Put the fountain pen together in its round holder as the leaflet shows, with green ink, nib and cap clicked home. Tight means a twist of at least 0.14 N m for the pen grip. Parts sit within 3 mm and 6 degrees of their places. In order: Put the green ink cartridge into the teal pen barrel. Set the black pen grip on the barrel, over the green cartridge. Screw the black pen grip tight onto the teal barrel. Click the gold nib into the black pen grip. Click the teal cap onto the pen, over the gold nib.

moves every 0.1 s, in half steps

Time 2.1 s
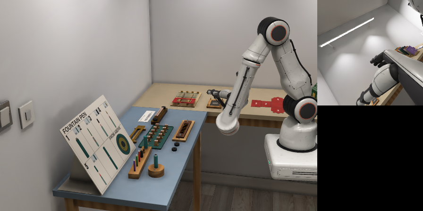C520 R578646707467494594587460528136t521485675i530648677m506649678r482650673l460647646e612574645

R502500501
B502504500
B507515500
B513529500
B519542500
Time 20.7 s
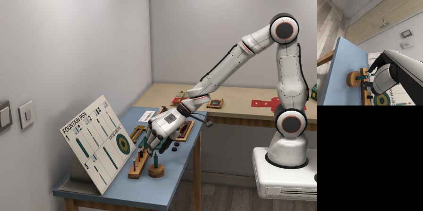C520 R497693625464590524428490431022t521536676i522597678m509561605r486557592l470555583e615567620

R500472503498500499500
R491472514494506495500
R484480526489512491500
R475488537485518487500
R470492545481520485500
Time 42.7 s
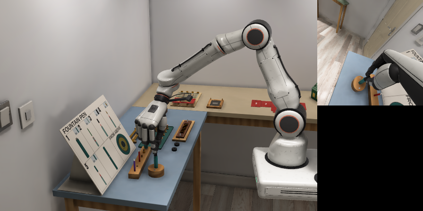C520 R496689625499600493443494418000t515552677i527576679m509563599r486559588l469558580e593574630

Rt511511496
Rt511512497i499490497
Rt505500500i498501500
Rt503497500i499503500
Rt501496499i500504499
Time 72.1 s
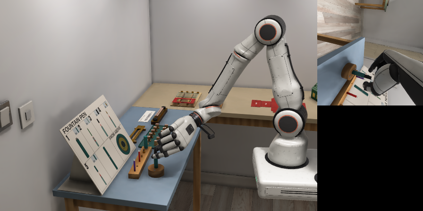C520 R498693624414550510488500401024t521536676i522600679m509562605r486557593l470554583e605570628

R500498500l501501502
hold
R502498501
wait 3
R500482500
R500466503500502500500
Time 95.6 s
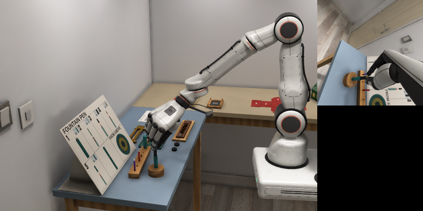C520 R497686625464591521435492425000t520552677i523583678m509562598r486559587l470557579e619567619

Rt501484500i499515500m500499505l500498504
Ri499510500m500499504r500500503
Rm500500503r500500503l500500502
Rm500501502l501500502
Rr500499502
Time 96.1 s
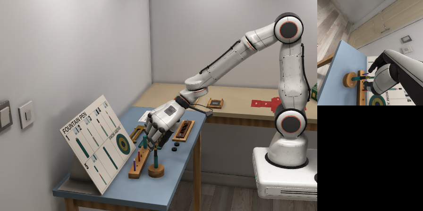C520 R497686625464591521435492425022t521536677i521597678m509562605r486558593l470555584e619567619

hold
Rr500499501
hold
R502494501
R502482501
R500470510
R493474533501500498500
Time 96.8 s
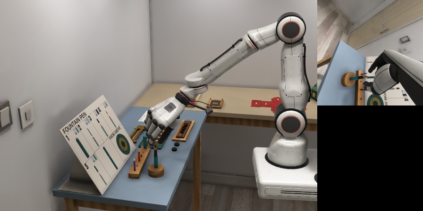C520 R497682626464591521435492425022t521536677i521597678m509562605r486557593l470555585e620567619

R483482561
R476492586503500500500
R473496602504500498500
R472498606
R472498606503502500500
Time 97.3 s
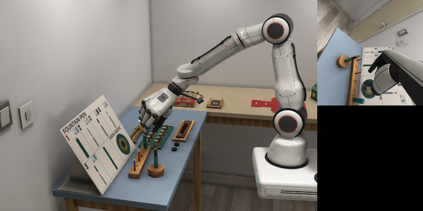C520 R490680651465591523435494424022t521536677i521597678m509562605r486557593l470555585e611568625

R470502605504502498500
R473510599
R479534579504500501500
R488552552
R493548528
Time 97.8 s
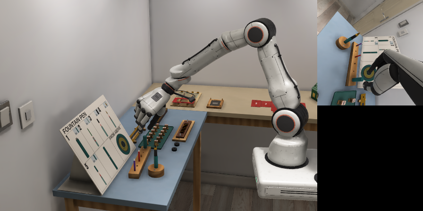C520 R484688672466591524435496424022t521536677i521597678m509562605r486557593l470555585e598574636

R497530513
R501512506
hold
hold
hold
hold
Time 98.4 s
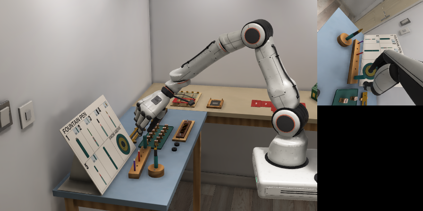C520 R484691673465590525435496424022t521536677i521597678m509562605r486557593l470555585e595575638

R501498498
R503498497
hold
R501498498
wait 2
R501506498
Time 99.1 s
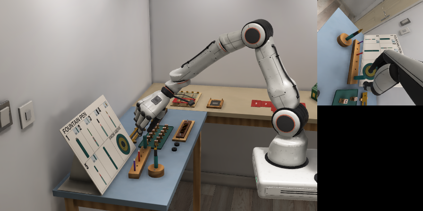C520 R484691673465590525435496424022t521536677i521597678m509562605r486557593l470555585e595575638

R500516500
R500524500
R502524501
R503522500
R503516500
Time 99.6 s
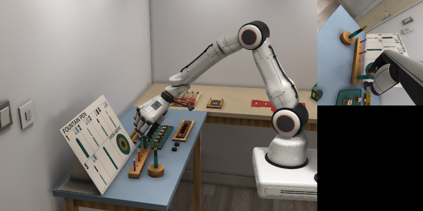C520 R483697673465590525435496424022t521536677i521597678m509562605r486557593l470555585e593577640

hold
hold
R501498498
hold
Rt500503500i500497500
Rt500505500i500494500
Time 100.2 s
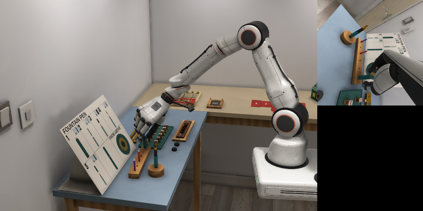C520 R483698673465590525435496424020t521538677i522596678m509562605r486557593l470555585e592577640

Rt500505500
Rt500505500i500494500
Rt500504500i500494500
Rt500504500i501494500
Rt500504500i501494500
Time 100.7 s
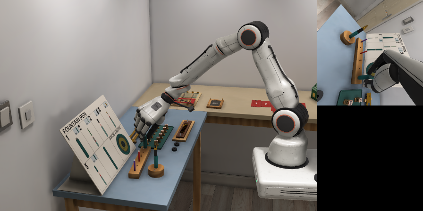C520 R483698673465590525435496424008t522545677i522586678m509562605r486557593l470555585e592577640

Rt500505500i501494500
Rt499505500i500494500
Rt500501499i500498499
Rt501507498i501492497m500500499r500500499l500501499
Rt502513496i502487495m500499495r500500496l501500496
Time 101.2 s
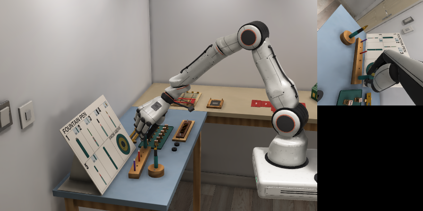C520 R483698673465590525435496424003t521547677i523581678m509562604r486557593l470556584e592577640

Rt502517495i503484495l501501496
Rm500500495r500500496l501501496
Rm500500496r499500496l501501496
Rm500500496r499500496
Rm500500496r500501496l500501497
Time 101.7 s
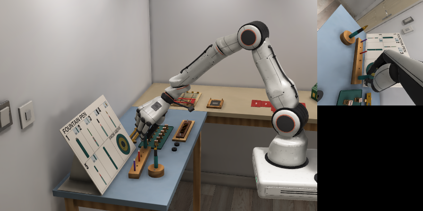C520 R483698673465590525435496424002t521548676i523581678m509562596r486557586l470557577e592577640

Rm500500496r500501496l500501497
Rm500500496r500501496l500501497
Rm500500496l500501497
Rm500501497r499502498
hold
Rm500502498r499502499l500501499
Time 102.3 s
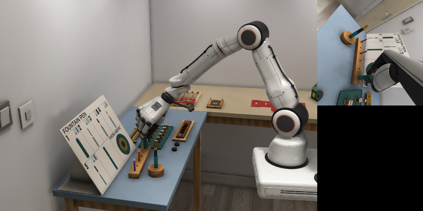C520 R483698673465590525435496424002t521548676i523581678m509563590r486559581l469559573e592577640

hold
Rr500502499
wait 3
R503486500t502514496i501486495
R503474500t502513496i501488495
R501468498t502512497i501489496
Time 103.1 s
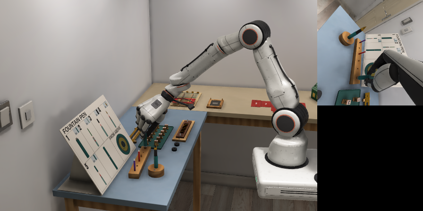C520 R483694673465590525435496424003t522548676i523581678m510565589r486561580l469560572e593576640

R504468493
R507460482t502511497i502490497
R510448469
R513432456
R516422449i501490497
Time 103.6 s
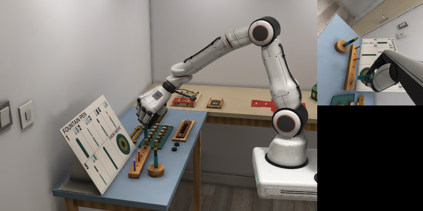C520 R485681665465590525435496424004t522548676i523581678m510565589r486561580l469560572e601572633

R520422438
R520432431498500499500t501510497
R522448420
R526466412
R528484404
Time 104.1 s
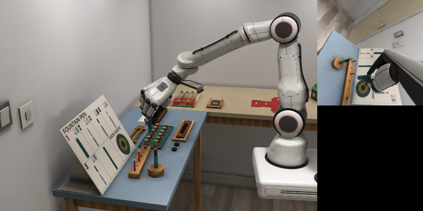C520 R491667644465590525434496425004t522548676i523582678m510564589r486561580l469560572e617567622

R528494404
R525500417
R520500431
R515500450
R510500469
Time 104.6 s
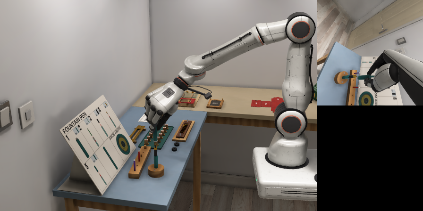C520 R497667626466590526434496425004t522548676i523582678m510564589r486561580l469560572e628566617

R504500485
hold
R502498501
hold
hold
hold
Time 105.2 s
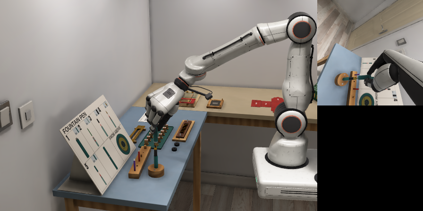C520 R497667624466590525435496425004t522548676i523582678m510564589r486561580l469560572e629566617

R500500503
hold
hold
hold
R499510502
R496520502
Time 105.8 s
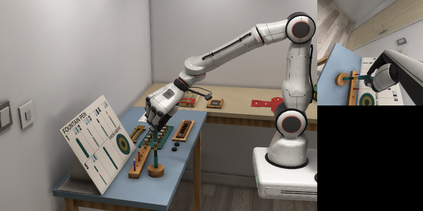C520 R496669625466590525435496424004t522548676i523582678m510564589r486561580l469560572e628566617

R497528500
R500524500
R502514501
hold
R502500501
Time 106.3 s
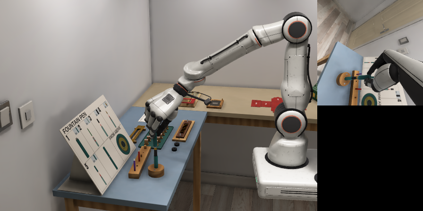C520 R496673625466590525435496424004t522548676i523582678m510564589r486561580l469560572e625566618

hold
Rt501512497i502488496
R502502501t501515496i502485495
R500508500t501516495i502484494
R500510500i503484494
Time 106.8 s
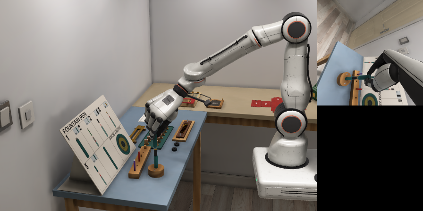C520 R496674625466591525435496425003t521548676i523581678m510564589r486561580l469560572e625566618

R500510500t502516495
R502510501
R503512500i502484495
R503510500
R502510501
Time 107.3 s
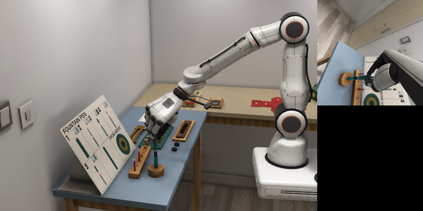C520 R496677625466590525435496424003t521549676i523581678m510564589r486561580l469560572e623566618

R502510501
R502510501
R500510500
R502498501
hold
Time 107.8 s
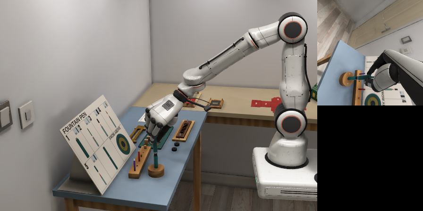C520 R496679625465590525435496424003t521549676i523581678m510564589r486561580l469560572e622566618

hold
hold
R500500500
hold
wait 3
R503496500
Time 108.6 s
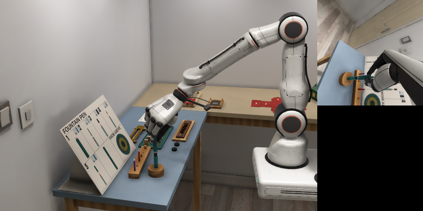C520 R496679625466590525435496424003t521549676i523581678m510564589r486561580l469560572e622566618

R503494500
hold
hold
R500498500
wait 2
R504500501497500503500
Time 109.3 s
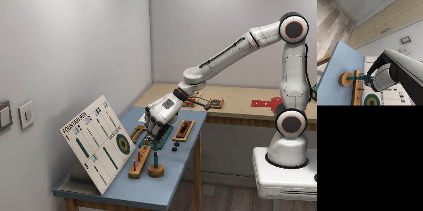C520 R496678624465590525435496424003t521549676i523581678m510564589r486561580l469560572e622566618

R506498502496500505500
hold
R503498500499500502500
hold
R502500501
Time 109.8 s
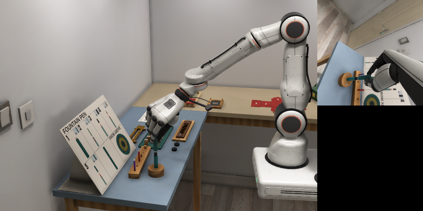C520 R496678625463590523435493425003t521549676i523581678m510564589r486561580l469560572e623566618

hold
hold
R502504501
R502508501
R502510501
R500510500
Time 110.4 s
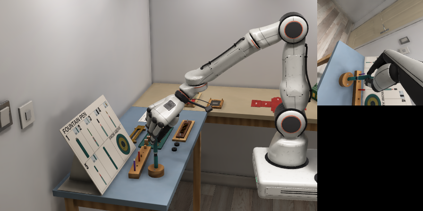C520 R497680625463590523435493425003t521549676i523581678m510564589r486561580l469560572e622566618

R501510498
R503510500
R502510501
R502510501
R502510501
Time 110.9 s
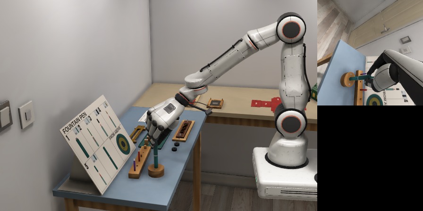C520 R497683625463590523435493425003t521549676i523581678m510564589r486561580l469560572e620567619

R502508501
R502498501
hold
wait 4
Rt504522493i504477491m500499501l501500501
Rt505536486i507464483m500499502r500499501l501499501
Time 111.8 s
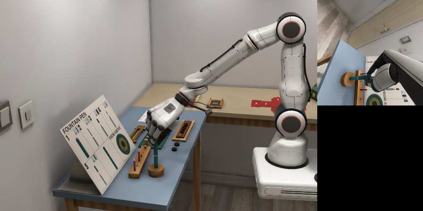C520 R497683625463590523435493425003t521549676i523581678m510564589r486561580l469560572e620567619

Rt506542481i508458478m500500501
Rt506543481r500500499
R500500500i508458478l500501499
R500506500m500500499
R500510500
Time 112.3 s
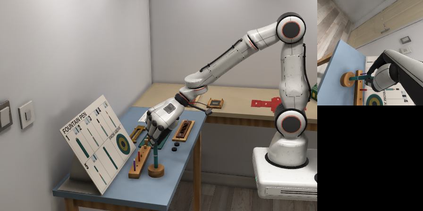C520 R496683625463590523435493425001t521550676i523581678m510564590r486561580l469560572e620567619

R503514500
R503518500
R503520500
R504524501
R503528503
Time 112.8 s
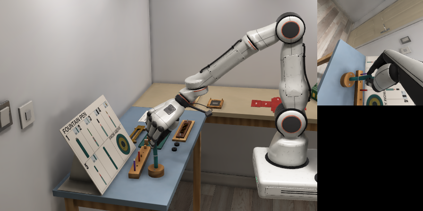C520 R496684624463590523435492425001t517550676i523581678m510564589r486561579l469560572e619567619

R503532503
R503534503t509541482
R500500500500500500500
R502498501500500497500
hold
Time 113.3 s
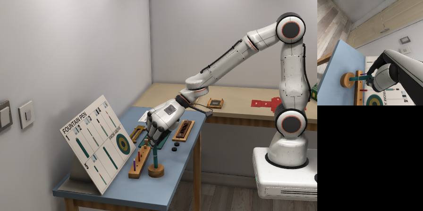C520 R496684624462590523435492425000t515551675i523581678m510564589r486561579l469560572e620567619

hold
hold
hold
R502500501500500500500
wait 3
R502498501500500500500
hold
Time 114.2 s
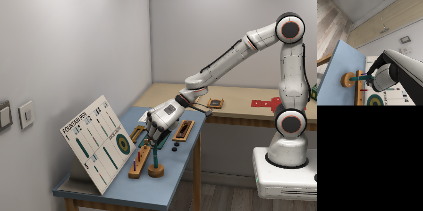C520 R496684624463590523434492425000t516551675i523581678m510564589r486561579l469560572e620567619

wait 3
R502500501t505522493i504477492
R502502501501500498500t499500500i500499500
Rt500499500i499501500
R503504500t500499500i499501499
Rt501499499i500501499
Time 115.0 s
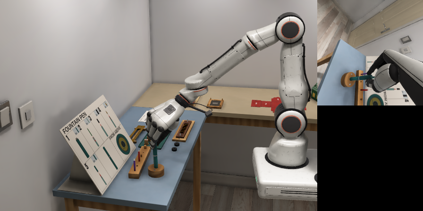C520 R496684625463590523434493425004t515548676i523583679m510564589r486561579l469560572e620567619

Rt501498500i500502500
Rt503492500i498509500m500499506r500500504l501498504
Rt505486501i498514500r500499506l500498504
Rt504484501i499516500m499499510r500495507l501497508
R502498501t502484501i499516500m499500506r500498507l500499505
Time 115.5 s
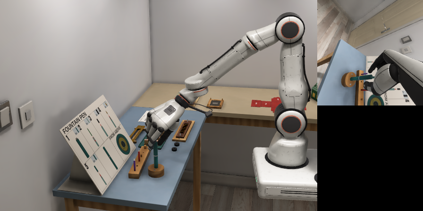C520 R497684624463590523434493425025t520534676i522598678m509562596r486558586l469557577e619567619

Rt501487500i500514500m499502505r500501505l500500504
Rm500500503r500501505l501500502
Rm500499505l501500502
Rl501500502
Rr500499501l500500502
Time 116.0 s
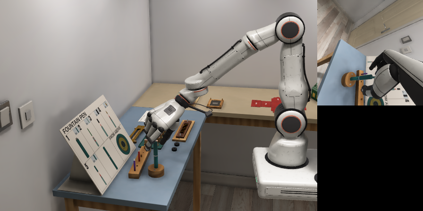C520 R497684625463590523434493425044t521521676i522612678m509562605r486558593l469556583e619567619

Rl500499502
hold
Rl501499501
R502490501
R502478501
R503462500
R507452501501500498500
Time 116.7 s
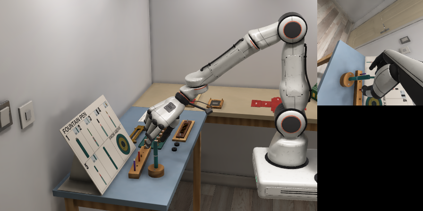C520 R497680625463590523434493425045t521521676i522612678m509562605r486557594l470555585e622566618

R516440500
R525430498503500497500
R542430496502500494500
R555438496502500494500
R565456497504500495500
